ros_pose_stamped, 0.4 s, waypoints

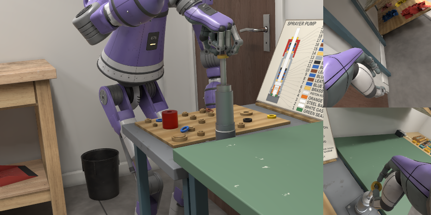R 650 -247 1003, -4 20 -98, 98 19 0, 12, tips 17 28 107, 17 64 108, 6 45 63, -10 43 56. L 197 276 435, 0 0 -100, -100 1 0, 34, tips 15 -22 124, 21 -72 125, 4 -71 126, -12 -72 122. Base. Camera 1365 -990 1121, -78 59 -22, 62 78 -7
right_pose: {position: {x: 0.6505, y: -0.2472, z: 1.0028}, orientation: {x: -0.633, y: -0.768, z: -0.065, w: 0.078}}
right_gripper: {position: 0.0118}
right_thumb: {thumb_x: 0.0174, thumb_y: 0.0276, thumb_z: 0.1072}
right_index: {index_x: 0.0175, index_y: 0.0640, index_z: 0.1085}
right_middle: {middle_x: 0.0063, middle_y: 0.0447, middle_z: 0.0627}
right_ring: {ring_x: -0.0099, ring_y: 0.0430, ring_z: 0.0557}
left_pose: {position: {x: 0.1971, y: 0.2764, z: 0.4347}, orientation: {x: -0.705, y: 0.709, z: 0.000, w: 0.000}}
left_gripper: {position: 0.0342}
left_thumb: {thumb_x: 0.0152, thumb_y: -0.0223, thumb_z: 0.1244}
left_index: {index_x: 0.0210, index_y: -0.0718, index_z: 0.1253}
left_middle: {middle_x: 0.0041, middle_y: -0.0714, middle_z: 0.1256}
left_ring: {ring_x: -0.0124, ring_y: -0.0721, ring_z: 0.1216}
base: {forward: 0.0000, left: 0.0000, turn_left: 0.000}

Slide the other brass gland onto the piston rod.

right_pose: {position: {x: 0.6503, y: -0.2468, z: 0.9619}, orientation: {x: -0.628, y: -0.762, z: -0.102, w: 0.124}}
right_gripper: {position: 0.0000}
right_thumb: {thumb_x: 0.0172, thumb_y: 0.0324, thumb_z: 0.1046}
right_index: {index_x: 0.0187, index_y: 0.0576, index_z: 0.1056}
right_middle: {middle_x: 0.0063, middle_y: 0.0450, middle_z: 0.0633}
right_ring: {ring_x: -0.0098, ring_y: 0.0422, ring_z: 0.0564}
left_pose: {position: {x: 0.1975, y: 0.2762, z: 0.4349}, orientation: {x: -0.707, y: 0.707, z: 0.000, w: -0.001}}
left_gripper: {position: 0.0337}
left_thumb: {thumb_x: 0.0152, thumb_y: -0.0226, thumb_z: 0.1243}
left_index: {index_x: 0.0210, index_y: -0.0714, index_z: 0.1256}
left_middle: {middle_x: 0.0041, middle_y: -0.0723, middle_z: 0.1254}
left_ring: {ring_x: -0.0125, ring_y: -0.0725, ring_z: 0.1217}
base: {forward: -0.0001, left: 0.0000, turn_left: 0.000}
